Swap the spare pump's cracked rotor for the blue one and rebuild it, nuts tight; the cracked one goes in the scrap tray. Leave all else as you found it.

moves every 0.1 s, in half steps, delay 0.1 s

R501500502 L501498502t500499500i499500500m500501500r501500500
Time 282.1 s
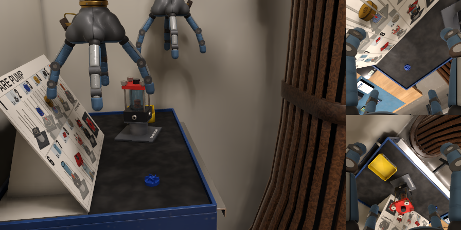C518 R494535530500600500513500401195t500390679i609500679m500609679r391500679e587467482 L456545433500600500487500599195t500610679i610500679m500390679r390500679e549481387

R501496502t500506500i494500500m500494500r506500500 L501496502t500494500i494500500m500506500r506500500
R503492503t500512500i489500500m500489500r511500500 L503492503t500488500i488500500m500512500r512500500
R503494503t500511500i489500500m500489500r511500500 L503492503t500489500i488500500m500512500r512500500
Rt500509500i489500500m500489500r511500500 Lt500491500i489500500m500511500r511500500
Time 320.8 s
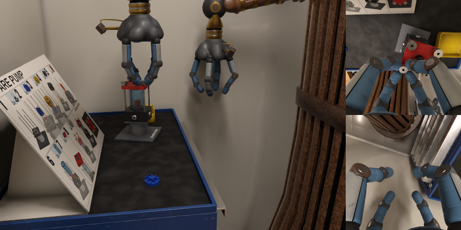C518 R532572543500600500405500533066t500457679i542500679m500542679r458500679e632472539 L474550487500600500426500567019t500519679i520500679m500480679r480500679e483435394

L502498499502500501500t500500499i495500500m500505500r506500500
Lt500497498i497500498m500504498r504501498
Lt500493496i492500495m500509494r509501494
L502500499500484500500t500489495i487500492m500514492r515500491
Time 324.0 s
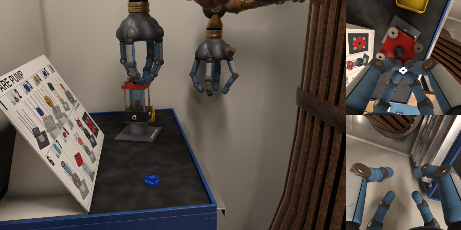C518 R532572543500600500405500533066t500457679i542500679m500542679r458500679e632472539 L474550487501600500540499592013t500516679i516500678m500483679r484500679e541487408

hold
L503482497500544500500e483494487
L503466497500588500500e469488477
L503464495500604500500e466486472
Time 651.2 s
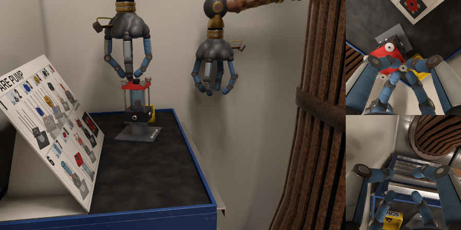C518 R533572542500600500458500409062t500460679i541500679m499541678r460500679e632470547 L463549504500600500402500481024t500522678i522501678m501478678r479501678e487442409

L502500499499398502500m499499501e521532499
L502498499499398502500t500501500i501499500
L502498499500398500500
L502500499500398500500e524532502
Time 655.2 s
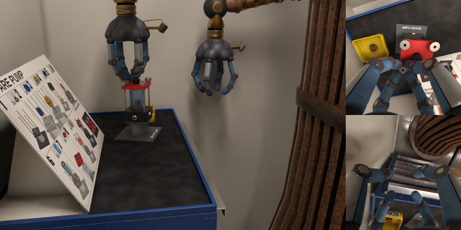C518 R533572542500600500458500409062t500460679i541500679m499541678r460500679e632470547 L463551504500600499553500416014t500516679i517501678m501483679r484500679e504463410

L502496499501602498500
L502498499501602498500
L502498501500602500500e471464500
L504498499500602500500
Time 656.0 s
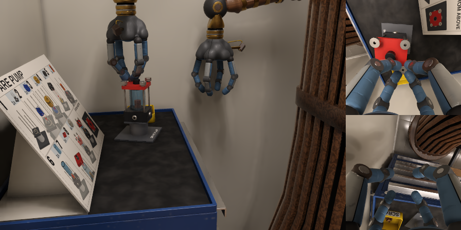C518 R533572542500600500458500409062t500460679i541500679m499541678r460500679e632470547 L463551504500600500416500446014t500516679i517498678m500483679r484500679e491448409

L502498499502600499500e478468504
L503498497502598501500t500493496i491502495m497511494r510496494
L503498497500598500500t500492495i490502494m498512493r512496493
L502498499500598500500i490502495e484470512
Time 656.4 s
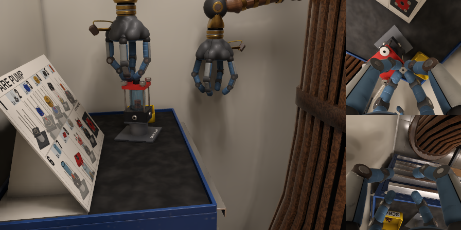C518 R533572542500600500458500409062t500460679i541500679m499541678r460500679e632470547 L463551504500600500402500518014t500516679i517499678m499483679r483500679e486441410

L502498499500598500500t500493497i492502496m499510495r510496495
L503498497500598500500t500498499i497501498m500504498r504499498
L503498497500598500500t500501500i500501500m500500501r499500500e487474511
L503496497500554500500t500501500i501501500m502499500r499499500
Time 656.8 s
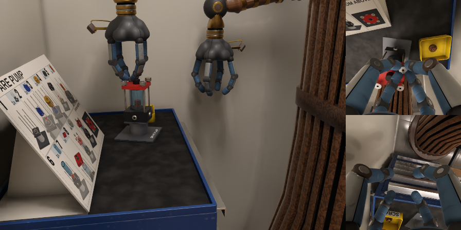C518 R533572542500600500458500409062t500460679i541500679m499541678r460500679e632470547 L463551504500600500440500580014t500517679i518497678m496483679r483502679e483435412

L501492496500474500500t500502500i501502500m504497501r498498500
L501490496502420501500t500502500i501501499m504496500r498499500
L501490496502404501500t500505500i504501500m503494500r494500500e509522488
L502492499500402500500r495500500e510520494
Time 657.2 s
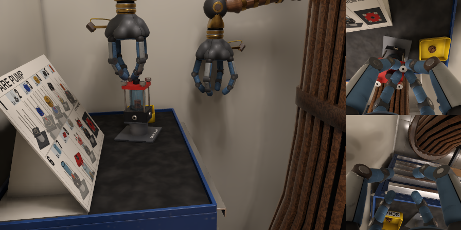C518 R533572542500600500458500409062t500460679i541500679m499541678r460500679e632470547 L463550504500600500423500564019t500519679i520499678m499480679r481500679e483435411

L504498499500402500500i503501501e516526496
L504502499500402500500
L502504499500402500500t500495500i496501500m500505500r505500500
L502506499499400502500e521534499
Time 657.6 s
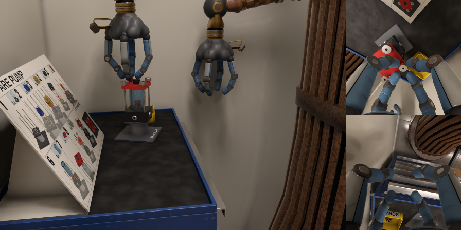C518 R533572542500600500458500409062t500459679i541500679m499541678r460500679e632469547 L463550504501600500400501494027t500523679i523500679m500476679r477500679e486441409

L502508499499406502500t500494500i495500500m500506500r506500500
L503506497500442500500t500494500i495500500m500506500r506500500
L503502497500480500500t500494500i501499501m500503500r506500500
Lt500498499i499498500m500503499r503500499
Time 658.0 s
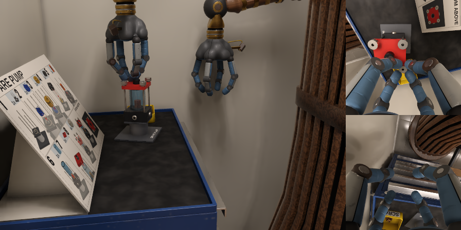C518 R533572542500600500458500409062t500460679i541500679m499541678r460500679e632470547 L462551504500600500418500443016t500517680i518502679m500481680r482500680e491448409

Lt500496497i495499497m500508495r507500496
L504502499500508500500t500493494i489499494m500513492r511500492
L504502499500544500500t500491494i488499493m500514492r512500492e488484505
L505502497500582500500t500492495i489499494m500512493r511500493
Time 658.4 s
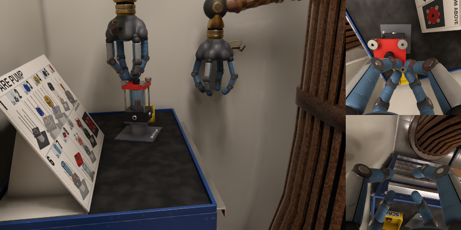C518 R533572542500600500458500409062t500460679i541500679m499541678r460500679e632470547 L463551504500600500415500448015t500517679i518501678m500482679r484500679e491448409

L503500497502598501500t500492496r511499494
L502498499502600501500i490502495m503511494r511497494e480466507
L502498499500600500500i491505496m506510495r511495495
L502498499500598500500i491506496m507510495r511494495
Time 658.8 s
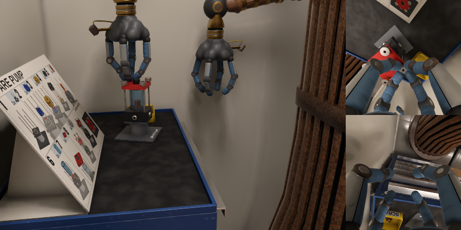C518 R533572542500600500458500409062t500460679i541500679m499541678r460500679e632470547 L463551504500600500402500518013t500516678i516497677m496483678r484503678e486441410

L502498499500596500500i491507496m508510495r511493495e485472510
L504500499500596500500i490508495m509511495
L503500497500590500500r510492494
L503498497500556500500
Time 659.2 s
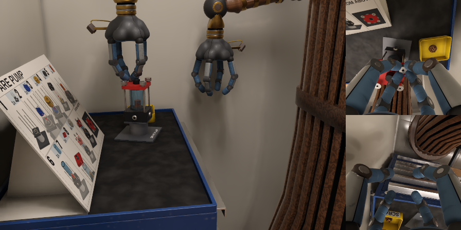C518 R533572542500600500458500409062t500460679i541500679m499541678r460500679e632470547 L463551504500600500439500579013t500516678i517498678m497483679r484503679e483435412

L503500497500520500500i490508494m509510494r510491494
hold
hold
Lt500494497i492504496m504507496r507496496
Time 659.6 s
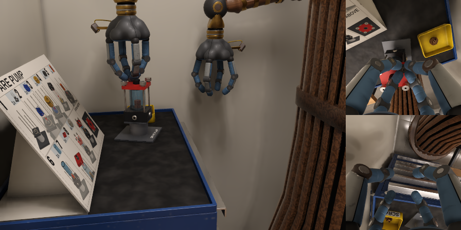C518 R533572542500600500458500409062t500460679i541500679m499541678r460500679e632470547 L463551504500600499452501588013t500516679i517499678m497484678r484501678e482434413

L501494498t500498499i497501499m502502499r503499499
L501476498t500501500i500499500m499500500r500501500
L503458497t500501500i501500500m500499500r499501500e487474488
L503450497t500503500i503500500m499498500r497501500e485470488
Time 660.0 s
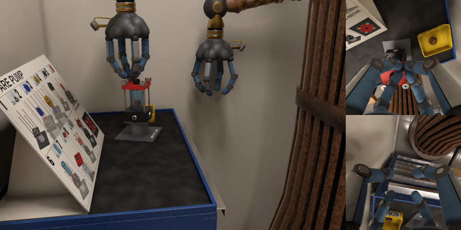C518 R533572542500600500458500409062t500460679i541500679m499541678r460500679e632470547 L463548504500600500452500588013t500516679i517499678m498483678r484501679e482433412

L504456493t500503500m501497500r496500500e489476487
L508472469t500508500i509501500m502492500r492499500e493484465
L515486438t500512500i513501501m502487501r487499500e496490439
L523492400t500516500i518500501m502483501r483499500e501492405
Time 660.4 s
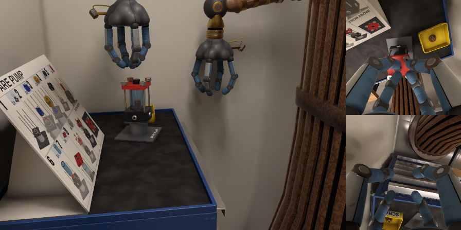C518 R533572542500600500458500409062t500460679i541500679m499541678r460500679e632470547 L463540499499600500452500588024t500522679i522500678m499479678r479501678e479427407

L528490373t500518500i519500501m501481501r481499501e506486379
L529490361t500515500i515500500m501484500r484499500e514482371
L530490359e522480373
L531490361r495500500e527472377
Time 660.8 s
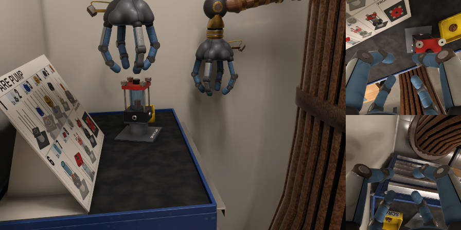C518 R533572542500600500458500409062t500460679i541500679m499541678r460500679e632470547 L469538472499600500452499588064t500543679i542500679m500459679r459500679e480424382

L531490363
L528488367
L526490372
L523492399
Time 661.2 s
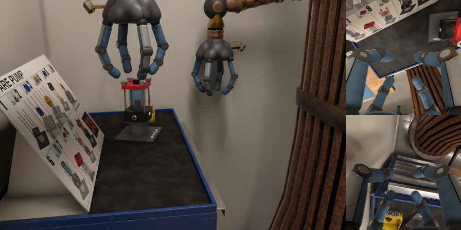C518 R533572542500600500458500409062t500460679i541500679m499541678r460500679e632470547 L475536443499600500452499588069t500545679i544500678m500456679r456500679e488418354

L515494427
L510498463
hold
hold
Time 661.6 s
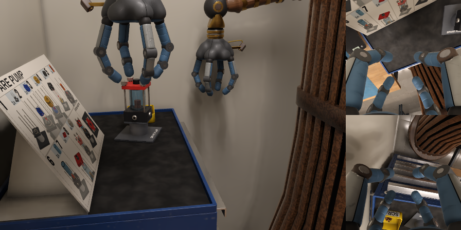C518 R533572541500600500458500409062t500460679i541500679m499541678r460500679e632470547 L477535429500600500452500588069t500545679i544500679m500455679r456500679e495413341

hold
hold
hold
hold
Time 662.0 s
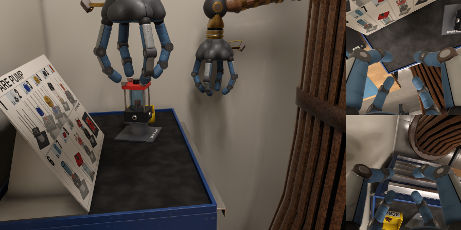C518 R533572542500600500458500409062t500460679i541500679m499541678r460500679e632470547 L477535430500600500452500588069t500545679i544500679m500455679r456500679e495413341

L502498499
hold
hold
hold
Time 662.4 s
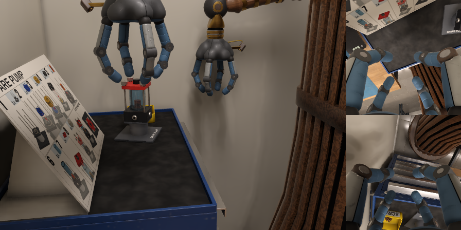C518 R533572542500600500458500409062t500460679i541500679m499541678r460500679e632470547 L477535429500600500452500588069t500545679i544500679m500455679r456500679e495413341

hold
hold
hold
hold
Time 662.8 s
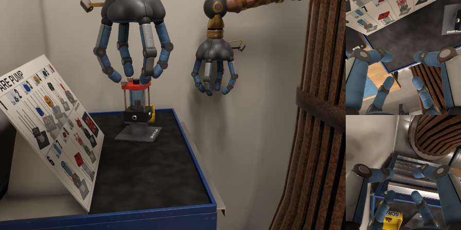C518 R533572542500600500458500409062t500460679i541500679m499541678r460500679e632470547 L477535429500600500452500588069t500545679i544500679m500455679r456500679e494413341

hold
hold
hold
hold
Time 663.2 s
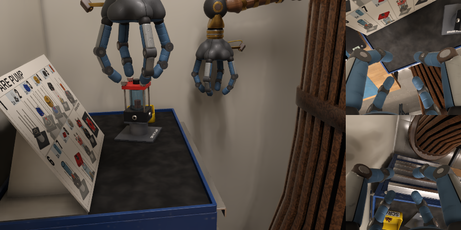C518 R533572542500600500458500409062t500460679i541500679m499541678r460500679e632470547 L477535429500600500452500588069t500545679i544500679m500455679r456500679e494413341

done
